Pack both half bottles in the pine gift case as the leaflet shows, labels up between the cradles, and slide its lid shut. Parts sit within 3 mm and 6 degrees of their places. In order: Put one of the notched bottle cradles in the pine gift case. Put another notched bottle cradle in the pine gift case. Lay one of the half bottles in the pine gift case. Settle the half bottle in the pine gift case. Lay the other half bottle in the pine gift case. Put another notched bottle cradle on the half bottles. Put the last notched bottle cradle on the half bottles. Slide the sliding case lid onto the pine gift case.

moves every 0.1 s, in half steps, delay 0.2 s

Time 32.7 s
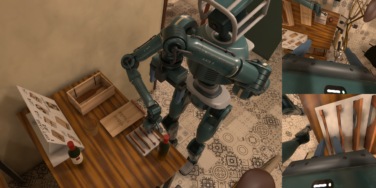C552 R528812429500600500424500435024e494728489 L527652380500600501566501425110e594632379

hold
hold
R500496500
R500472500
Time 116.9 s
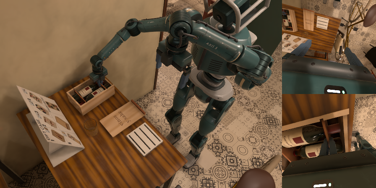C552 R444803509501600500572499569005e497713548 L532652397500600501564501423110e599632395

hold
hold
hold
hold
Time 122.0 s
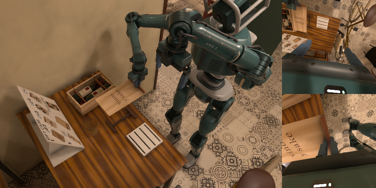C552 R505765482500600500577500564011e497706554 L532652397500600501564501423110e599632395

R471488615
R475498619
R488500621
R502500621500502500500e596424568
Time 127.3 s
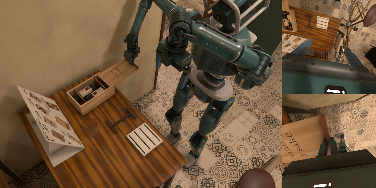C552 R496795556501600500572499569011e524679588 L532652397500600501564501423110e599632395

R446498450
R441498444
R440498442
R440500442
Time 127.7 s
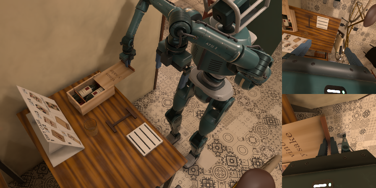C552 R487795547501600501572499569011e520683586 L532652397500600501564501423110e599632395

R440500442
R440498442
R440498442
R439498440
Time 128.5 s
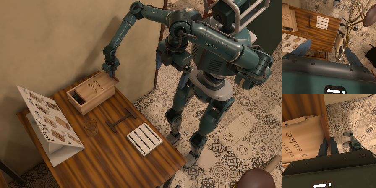C552 R461796523501600501572498569011e504697569 L532652397500600501564501423110e599632395

R482498480
hold
hold
hold
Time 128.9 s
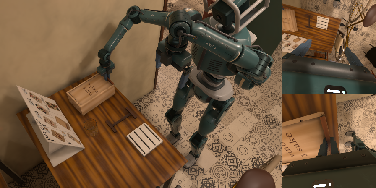C552 R455796517501600501572499569011e499700561 L532652397500600501564501423110e599632395

R499498498500500500510
R497498495500500500508
R495498496
R494500497
R494502497
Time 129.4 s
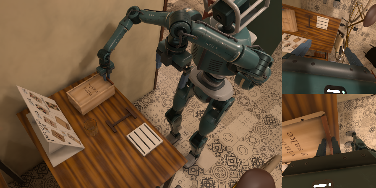C552 R455795516501600501572499569019e499701561 L532652397500600501564501423110e599632395

R494502494
R496500493
R495500496
R495500496
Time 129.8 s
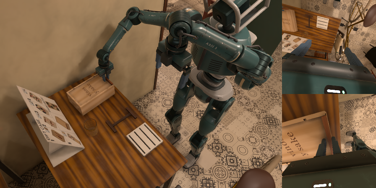C552 R453796515501600501572499569019e498701559 L532652397500600501564501423110e599632395

R494498494
R500500500500500500500
R500500500
hold
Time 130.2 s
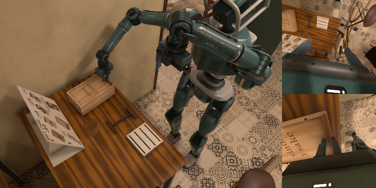C552 R453796515501600501572498569020e498702559 L532652397500600501564501423110e599632395

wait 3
R499496498498500501525
R500478500
R502456503
R507440508
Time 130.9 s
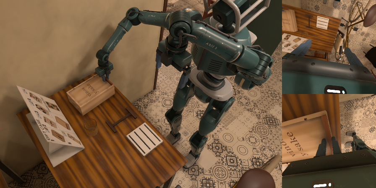C552 R453795515501600501572499569022e498701559 L532652397500600501564501423110e599632395

R513432511
R519430517
R522432522
R526440526
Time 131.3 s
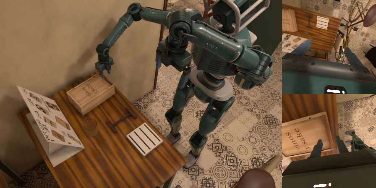C552 R454783516500600500572499569045e501696565 L532652397500600501564501423110e599632395

R528446525
R525458525
R517470518
R509484508
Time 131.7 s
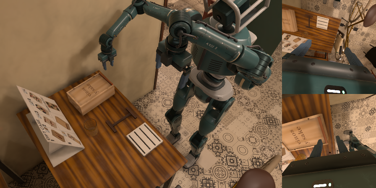C552 R460770521500600500572499569045e507691574 L532652397500600501564501423110e599632395

hold
hold
hold
hold
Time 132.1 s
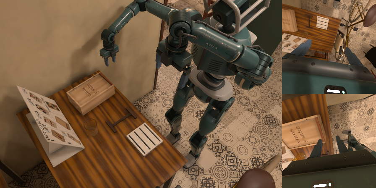C552 R462766523501600500572499569045e510689577 L532652397500600501564501423110e599632395

hold
R501500502
hold
hold
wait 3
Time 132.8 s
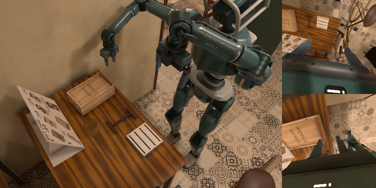C552 R462766524501600501572499569045e510689577 L532652397500600501564501423110e599632395

hold
hold
hold
hold
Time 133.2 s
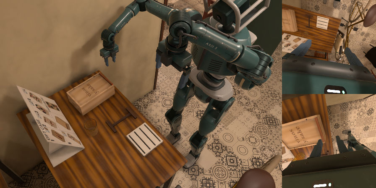C552 R462766524501600501572499569045e510689577 L532652397500600501564501423110e599632395

hold
hold
hold
hold
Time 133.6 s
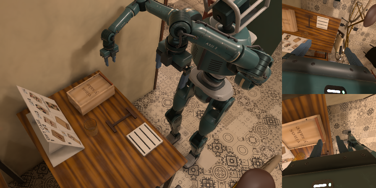C552 R462766524501600501572499569045e510689577 L532652397500600501564501423110e599632395

done
